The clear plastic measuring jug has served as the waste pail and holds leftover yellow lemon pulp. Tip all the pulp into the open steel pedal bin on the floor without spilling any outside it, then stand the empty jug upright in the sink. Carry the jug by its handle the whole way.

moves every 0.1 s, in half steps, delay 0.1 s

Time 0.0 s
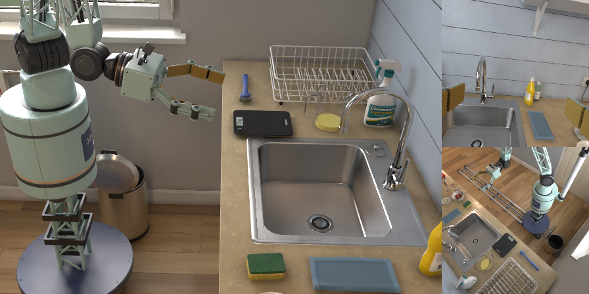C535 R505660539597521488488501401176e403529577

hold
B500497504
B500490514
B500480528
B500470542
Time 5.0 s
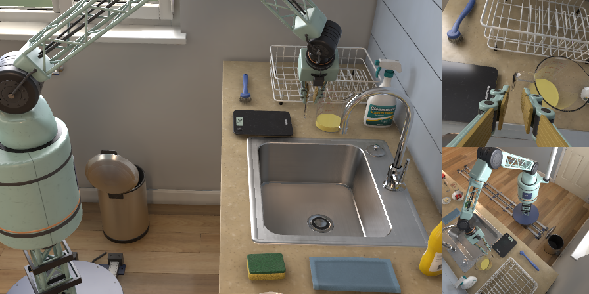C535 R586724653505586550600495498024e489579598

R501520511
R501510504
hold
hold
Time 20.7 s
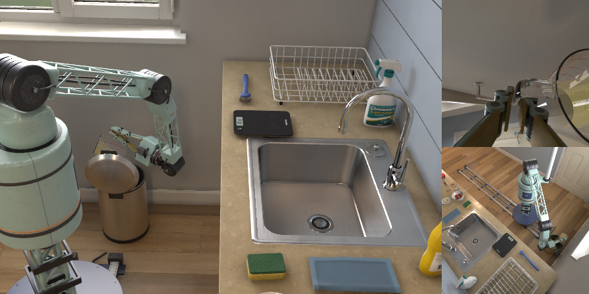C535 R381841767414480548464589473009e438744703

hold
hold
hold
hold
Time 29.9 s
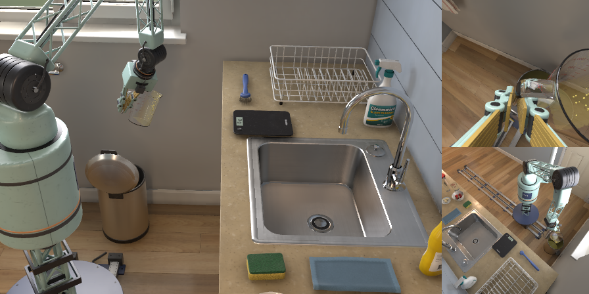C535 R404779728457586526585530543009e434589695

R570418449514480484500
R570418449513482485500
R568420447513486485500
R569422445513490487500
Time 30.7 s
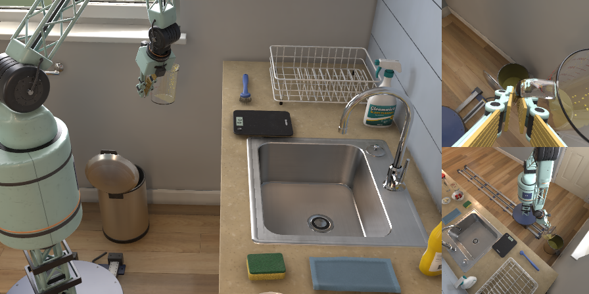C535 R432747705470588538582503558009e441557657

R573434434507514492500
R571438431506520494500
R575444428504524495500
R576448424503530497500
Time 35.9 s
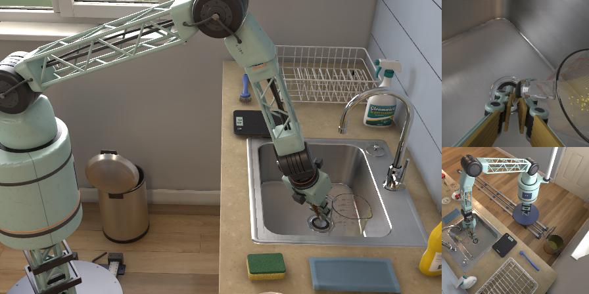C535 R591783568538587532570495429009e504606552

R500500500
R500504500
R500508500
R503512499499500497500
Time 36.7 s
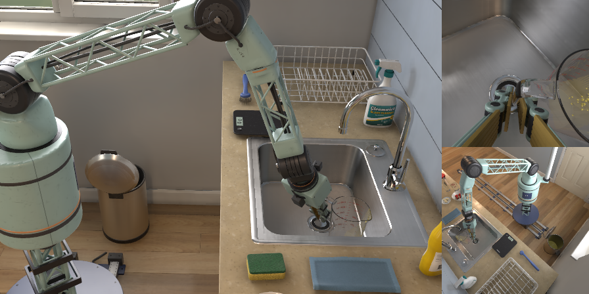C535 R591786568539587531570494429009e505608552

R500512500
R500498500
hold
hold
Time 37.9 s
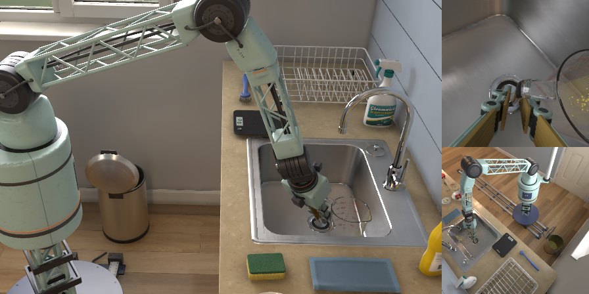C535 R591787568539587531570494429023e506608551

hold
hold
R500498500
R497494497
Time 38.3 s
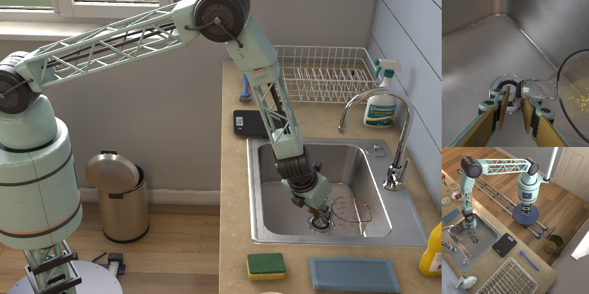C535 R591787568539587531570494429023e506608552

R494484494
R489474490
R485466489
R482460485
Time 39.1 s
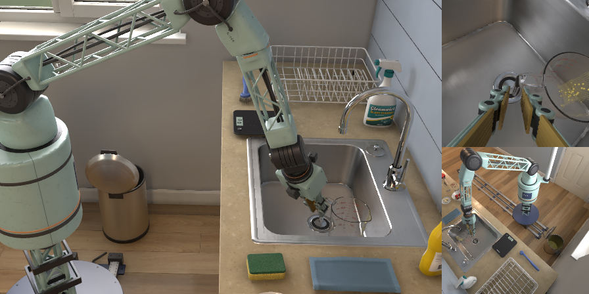C535 R585771562540586531570493429023e497593548

R465418473501500503540
R466410474501498503540
R468402475499498502540
R473398478499498502540
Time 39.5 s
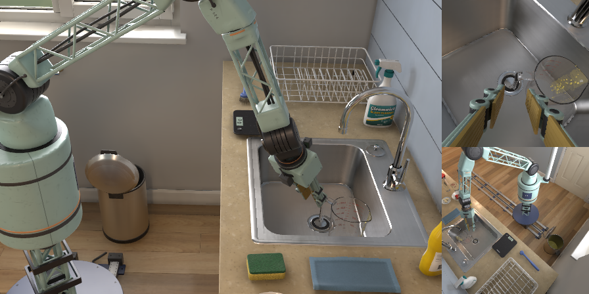C535 R578753557540586531570493429058e486578546

R477398482501498503540
R482410485501500503540
R489436490501500503540
R493464496501498503540
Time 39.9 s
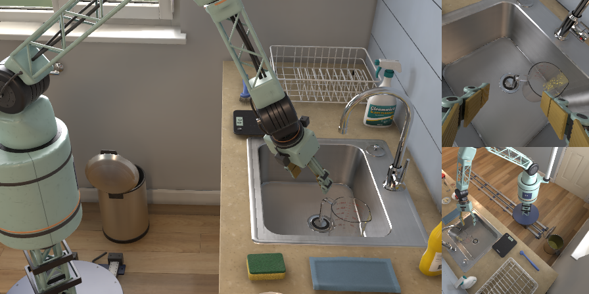C535 R574734554540586531570494429115e475565546

R499486497499498502540
R500496500500500500540
R501500503500500500532
R500500500
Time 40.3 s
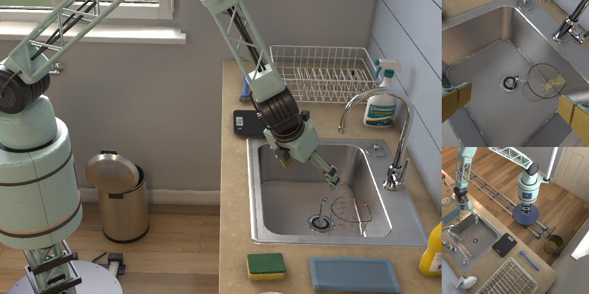C535 R573732554539587531570494429173e474563546

hold
hold
hold
hold
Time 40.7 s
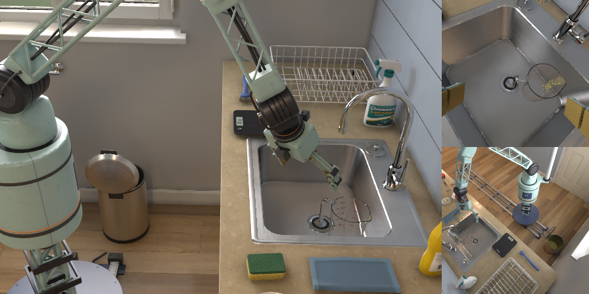C535 R573732554539587531570494429176e474564546

hold
hold
hold
hold
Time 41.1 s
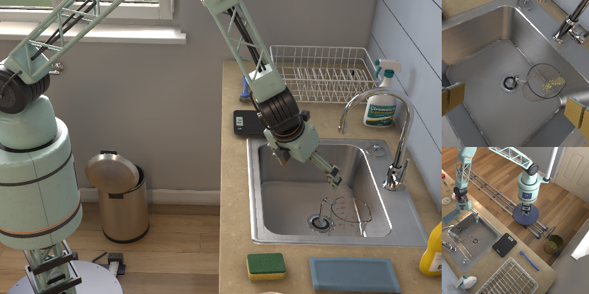C535 R573732554539587531570494429176e474564546

hold
hold
hold
hold
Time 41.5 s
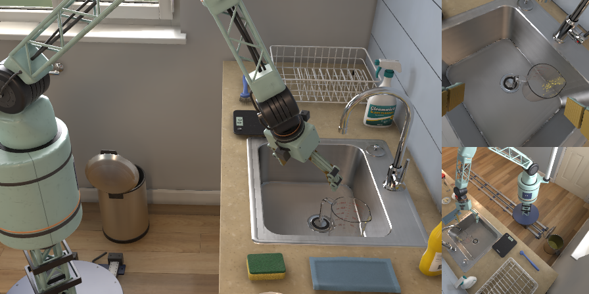C535 R573732554539587531570494429176e474564546

hold
hold
hold
hold
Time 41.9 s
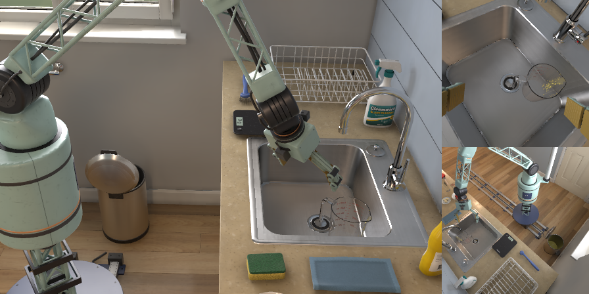C535 R573732554539587531570494429176e474564546

done
